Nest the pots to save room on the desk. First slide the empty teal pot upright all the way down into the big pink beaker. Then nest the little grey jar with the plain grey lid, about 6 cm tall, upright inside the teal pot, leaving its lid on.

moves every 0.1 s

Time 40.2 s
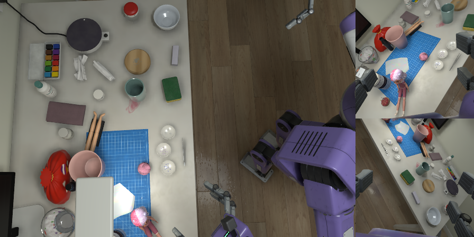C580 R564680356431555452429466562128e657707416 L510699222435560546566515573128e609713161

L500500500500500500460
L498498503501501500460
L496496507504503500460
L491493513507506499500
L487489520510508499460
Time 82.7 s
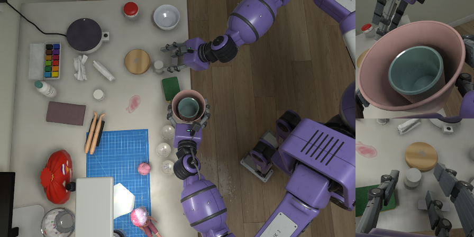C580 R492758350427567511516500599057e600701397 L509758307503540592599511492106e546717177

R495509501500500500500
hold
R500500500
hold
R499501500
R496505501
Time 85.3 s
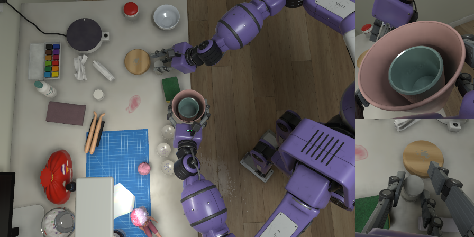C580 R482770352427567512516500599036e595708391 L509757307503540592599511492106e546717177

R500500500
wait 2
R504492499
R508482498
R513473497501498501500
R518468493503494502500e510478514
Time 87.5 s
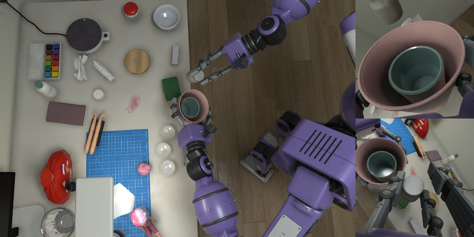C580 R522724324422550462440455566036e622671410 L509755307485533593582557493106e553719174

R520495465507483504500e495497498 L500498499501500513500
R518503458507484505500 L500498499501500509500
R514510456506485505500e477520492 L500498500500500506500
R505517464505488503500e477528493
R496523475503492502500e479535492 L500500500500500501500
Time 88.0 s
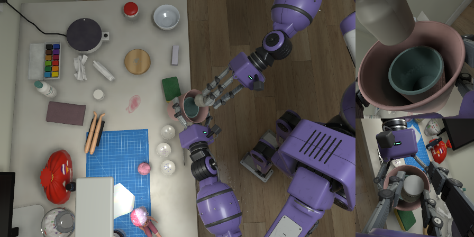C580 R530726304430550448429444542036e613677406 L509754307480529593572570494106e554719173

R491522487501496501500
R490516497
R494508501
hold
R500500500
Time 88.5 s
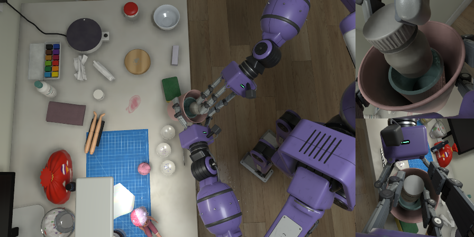C580 R526735300433550445427442537036e609685404 L509755307480529593572570494106e555720173

hold
R499501500
R496507501e500512500
R492513502e500522500
R488517502499500501500
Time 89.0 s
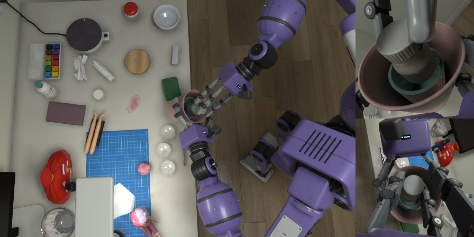C580 R523739300433550445427442537036e608690404 L509755307480529593572570494106e555720173

R487519502e498523497
R488517501e498522496
R490513501e498516497
R492511501e497510497
R494509501e497507497
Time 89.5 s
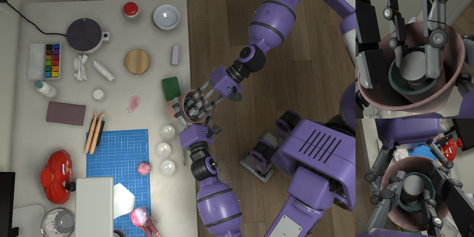C580 R517747301432549445428442538036e607700402 L509755307480529593572570494106e555720173

R496505500e499504499
Re500501500
hold
hold
R501500500500499500510
R500499500500499500507
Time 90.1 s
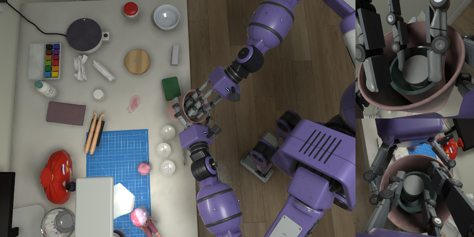C580 R517748301433549445427442537036e606700402 L509755307480529593572570494106e555720173

hold
hold
hold
hold
hold
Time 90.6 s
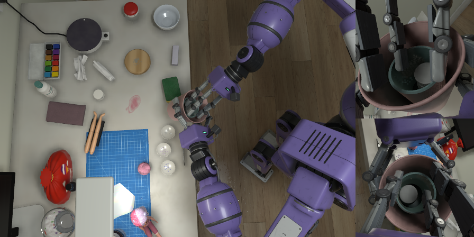C580 R516747301433549445427442537043e606700402 L509755307480529593572569494106e555720173

hold
R505494500
R511487499
R516480499
R519475500500501500500 L500499499
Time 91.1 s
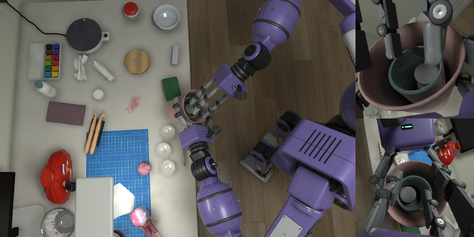C580 R521742300433549445427442537043e608697404 L509755307480529593572570494106e555720173

R519474509498503498500 L497499497501498499500
R517476520496506497500 L492499495501496496500
R513480532495510495500e530482516 L487499492502493493500e490477497
R509484540494512494500e534481516 L482498489503490492500e477451499
R507486544493512493500e537482514 L479500487503487490500e470443503
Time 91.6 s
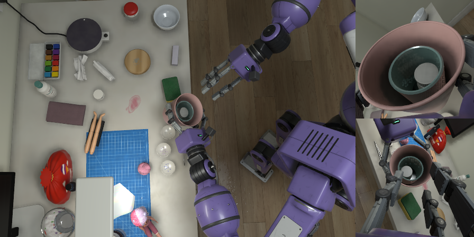C580 R529730313428550451430450551043e622688411 L503754303472529592578562504106e551710172

R507487544492512493500e537482512 L477499487503487489500e477454506
R506487542493512494500e535481509 L475501485503486489500e484468505
R506488538494512495500e531482506 L476500485504486488500e489477505
R505491529495509496500e524486504 L476500485504486488500
R504494520497506497500e516491502 L476499485503487489500
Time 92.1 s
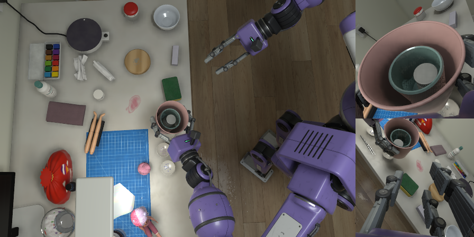C580 R532724334425552460439465571043e640679416 L490755296457531585586542529106e543694175

R501497510499503498500e507495501 L476500485503487489500
R500499503 L476500485503486489500
L475500484503485489500
L473500483503485490500
L471499482503484492500
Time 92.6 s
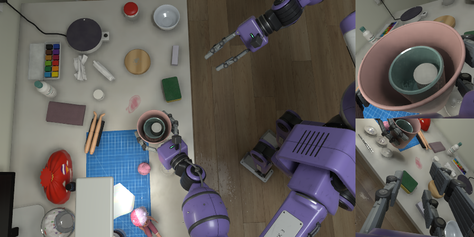C580 R533723337424553462440467573043e642678416 L475755286441537572580520556106e539685178

L470500481503483493500
L467501480503482494500
L465501479502482496500
L464500478500482498500
L464500477500482500500
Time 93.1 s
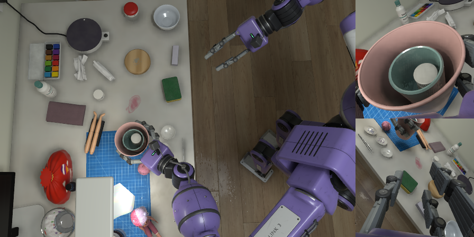C580 R533723337424553462440467573043e642678416 L456755274423540550558511581106e533679183

L463501476500481501500
L462501476500481500500
L462501477500482500500
L463501477499482500500e474473544
L463500476499481500500e473468556
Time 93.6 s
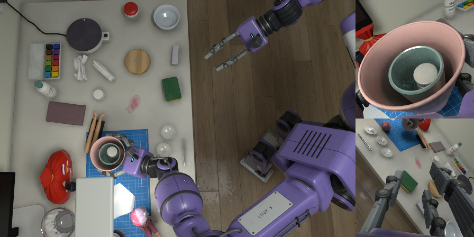C580 R533723337424553462440467573043e642678416 L435757261411540521527511596106e522670199

L463500476499481500500e475474560
L463500477500481501500e480485554
L466504479500483500500
L473512486500488500500
L480518493500494500500
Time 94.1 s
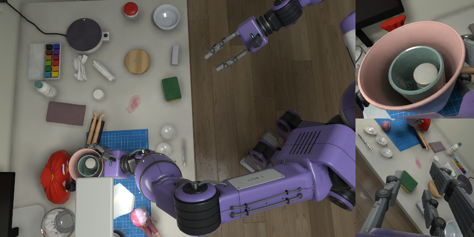C580 R533723337424553462440467573043e642678416 L417761251408539495499511599106e511664227

L488521497
L493519499
L498514499
L500509499
L501504500
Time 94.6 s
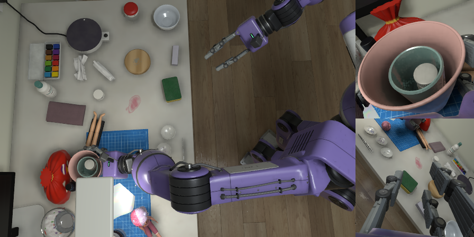C580 R533723337424553462440467573043e642678416 L414769250408539494498511599106e508671237

hold
hold
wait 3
L500500500500499500521
hold
hold
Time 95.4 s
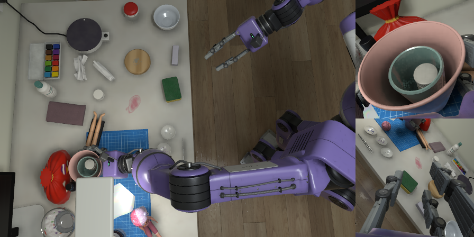C580 R533723337424553462440467573043e642678416 L414769250408539493497511599106e508671237

hold
hold
hold
hold
hold
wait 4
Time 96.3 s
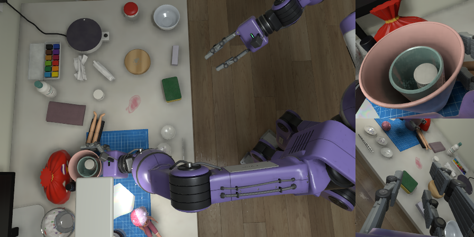C580 R533723337424553462440467573043e642678416 L415769251408539493498511599128e508671237

hold
hold
L504499500
L511497500
L520495500
L528494500
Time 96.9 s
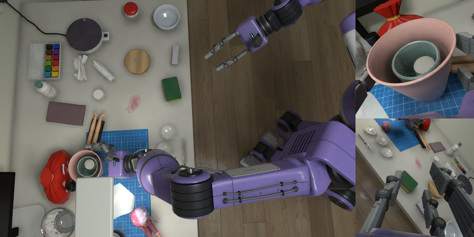C580 R533723337424553462440467573043e642678416 L419768251408539493498511599128e509669234

L532493501
L533492501500500499500
L532488500501500497500e513491460
L530481500504500494500e523501434
L529478500505499492500e534519416
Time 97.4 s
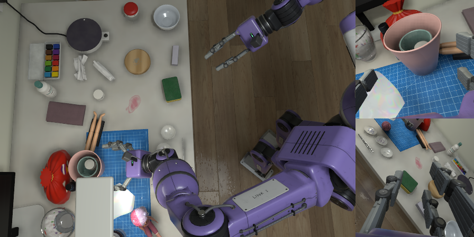C580 R533723337424553462440467573043e642678416 L439760251411546494498508600128e516664213

L528476501506499491500e540535418
L525475501506500492500
L519478501505501494500
L513484500503500495500
L506492500
